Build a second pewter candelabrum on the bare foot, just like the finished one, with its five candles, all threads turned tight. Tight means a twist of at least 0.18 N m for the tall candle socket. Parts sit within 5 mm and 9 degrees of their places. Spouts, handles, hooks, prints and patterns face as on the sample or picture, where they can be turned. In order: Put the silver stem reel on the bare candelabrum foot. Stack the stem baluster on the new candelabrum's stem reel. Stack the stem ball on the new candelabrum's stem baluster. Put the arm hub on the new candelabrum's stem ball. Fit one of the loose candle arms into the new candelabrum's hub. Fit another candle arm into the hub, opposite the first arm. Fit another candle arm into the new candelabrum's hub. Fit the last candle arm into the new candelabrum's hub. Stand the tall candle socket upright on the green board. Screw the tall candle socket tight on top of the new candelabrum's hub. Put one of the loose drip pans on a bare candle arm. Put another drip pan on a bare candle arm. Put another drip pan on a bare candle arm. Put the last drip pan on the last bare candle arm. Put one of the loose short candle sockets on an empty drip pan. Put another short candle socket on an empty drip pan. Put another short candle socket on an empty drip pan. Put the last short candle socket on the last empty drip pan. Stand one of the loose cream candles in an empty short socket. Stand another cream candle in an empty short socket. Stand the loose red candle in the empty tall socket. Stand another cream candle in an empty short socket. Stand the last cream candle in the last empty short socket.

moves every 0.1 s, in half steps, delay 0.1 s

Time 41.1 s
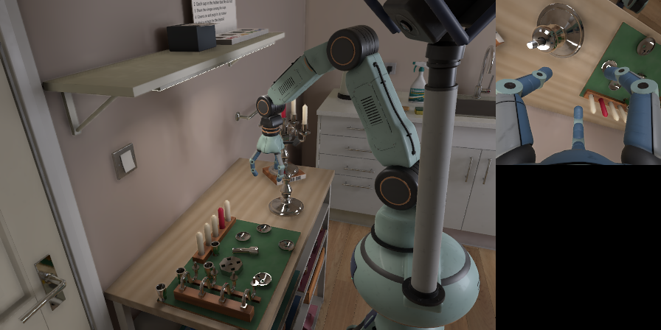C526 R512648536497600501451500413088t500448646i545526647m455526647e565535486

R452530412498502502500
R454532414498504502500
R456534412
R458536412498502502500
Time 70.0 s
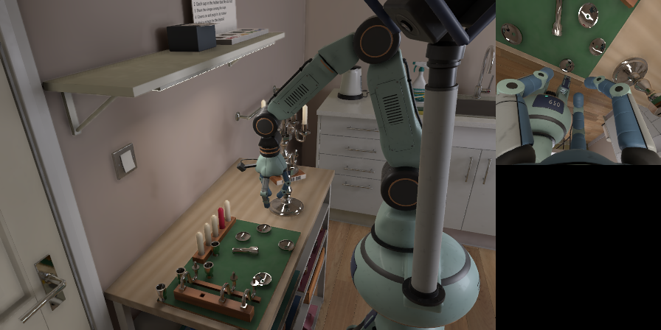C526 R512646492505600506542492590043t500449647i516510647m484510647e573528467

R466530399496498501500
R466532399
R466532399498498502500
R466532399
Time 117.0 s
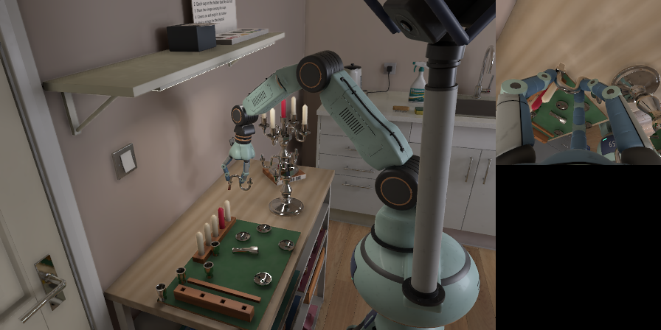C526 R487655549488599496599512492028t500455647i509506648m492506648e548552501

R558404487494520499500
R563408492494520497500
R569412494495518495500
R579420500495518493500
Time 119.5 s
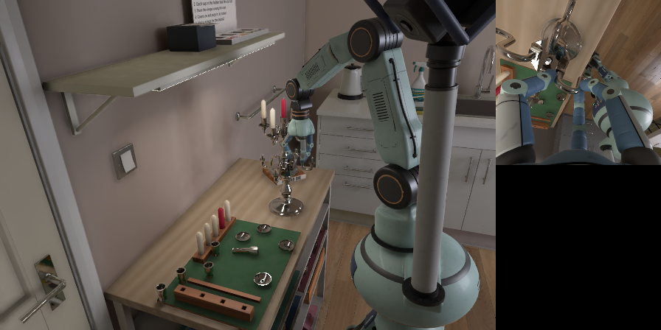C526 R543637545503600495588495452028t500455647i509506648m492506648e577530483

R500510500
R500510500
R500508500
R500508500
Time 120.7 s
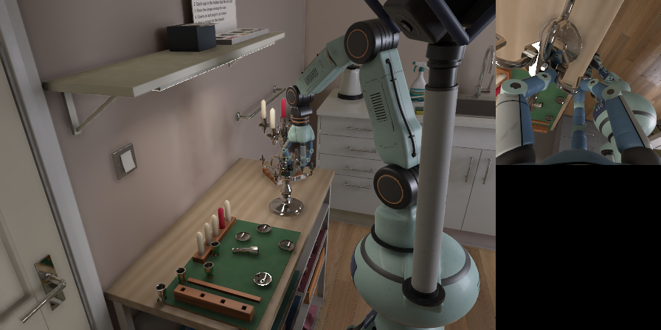C526 R543642545503600495588495452028t500455647i509506648m492506648e576531485

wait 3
Rt500492500i507504500m493504500
Rt500487500i506504500m494504500
Rt500483499i506504500m494504500
Rt500494499i507504500m493504500
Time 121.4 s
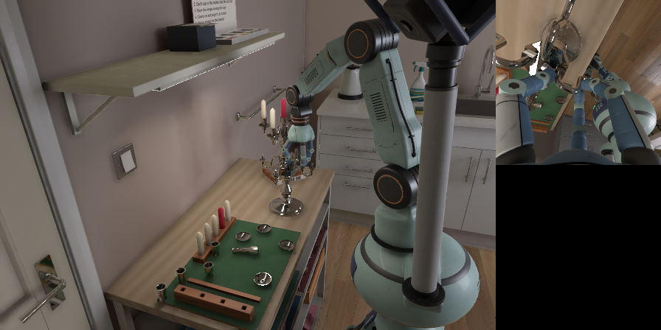C526 R543642545503600495588495452037t500449647i512508647m489508648e576531485

R500502502t500499500i503501500m497501500
Rt500504500i501500500
Rt500508500m500499500
Rt500511500
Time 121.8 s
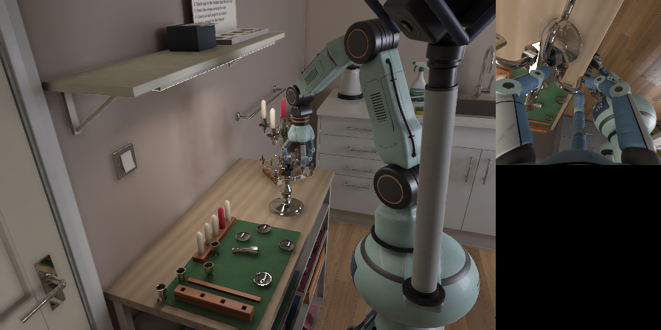C526 R543642545503600495588495452047t500445646i517511648m484511648e576531485

Rt500513500
R500500500t500504500
Rt500496500i500499499m500499499
Rt500490500
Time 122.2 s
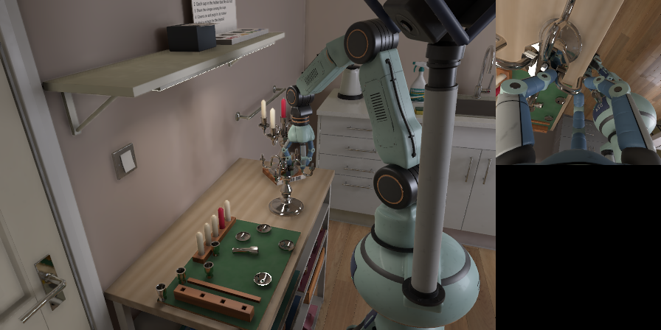C526 R543643545503600495588495452039t500455647i516510648m484510648e576531486

Rt500489500
Rt500496500
R499496492t500501500m499500500
R498490480t500504500
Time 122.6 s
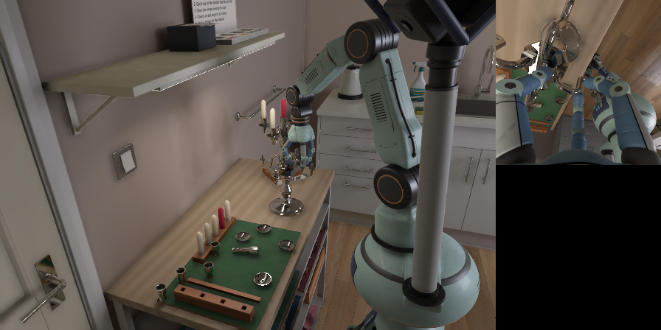C526 R543643545503600495588495452044t500447647i516509647m484509647e576531486

R500484464
R502478454t500502500
R502478452
R503484458t500499500
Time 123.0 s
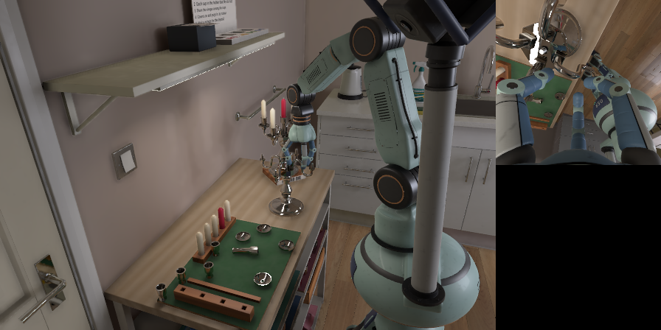C526 R543639538503600495588495452042t500450647i516509647m484509647e579529479

R509494461
R518506456
R524516451
R528524449
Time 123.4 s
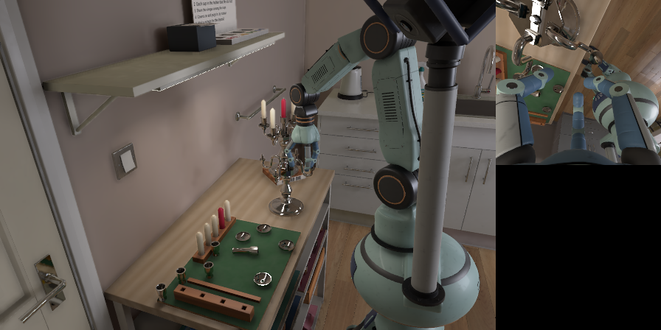C526 R545638529503600495588495452043t500450647i516509647m484509647e583527472

R526526455
R519526464
R511518479
hold
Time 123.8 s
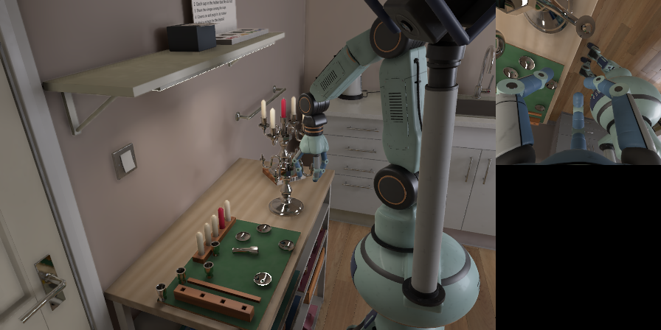C526 R550643519503600495588495452043t500450647i516509647m484509647e586525467

hold
hold
B499502500
B496507500
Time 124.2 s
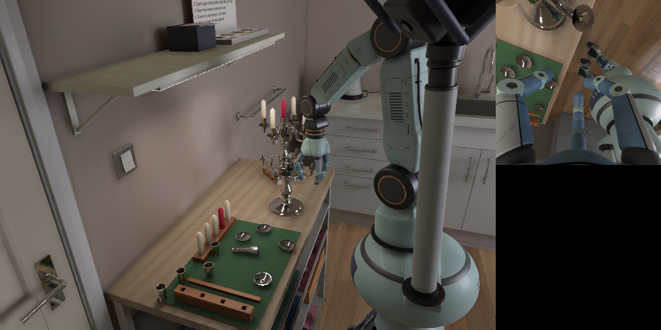C526 R551644518503600495588495452043t500450647i516509647m484509647e586525467

B493515500
B489522499
B487528499
B485531499
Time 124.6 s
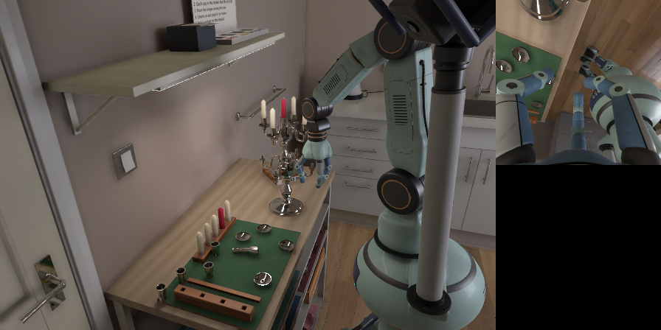C526 R551644511503600495587495452043t500450647i516509647m484509647e587525461

B484532499
B485531499
B487527500
B490522500
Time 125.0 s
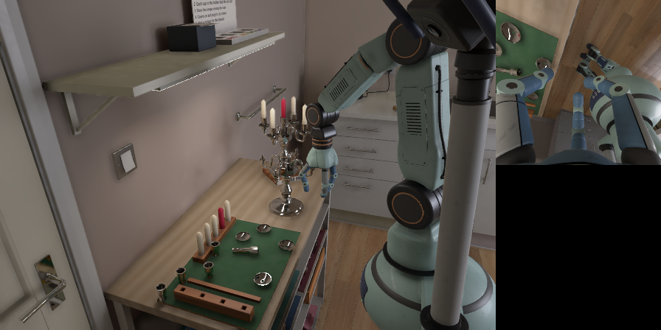C526 R552644495503600495587495452043t500450647i516509647m484509647e587525446

B493515500
B496507500
hold
hold
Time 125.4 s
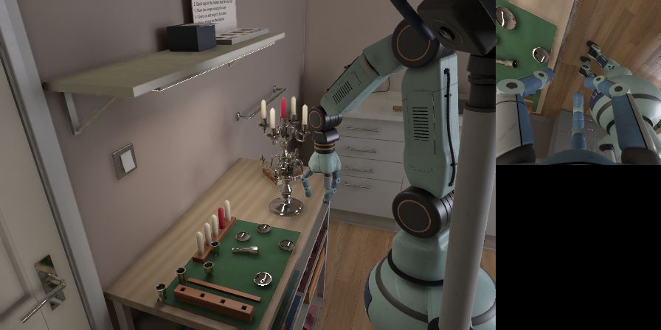C526 R553644489503600495587495452043t500450647i516509647m484509647e588525438

hold
hold
hold
hold
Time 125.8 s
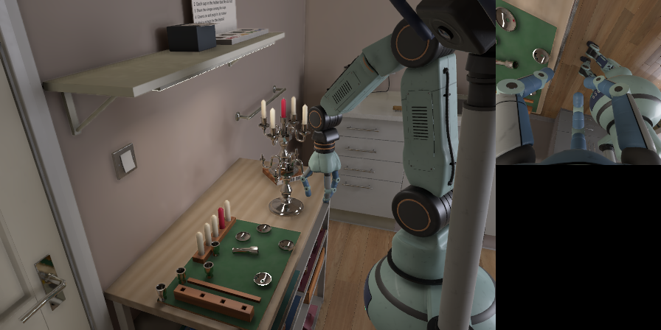C526 R553644489503600495587495452043t500450647i516509647m484509647e588525438

hold
R484506498499498508500t500508500i506503500m494503500
R466514496498494518500t500512500
R446522493497492526500t500512500i505503500
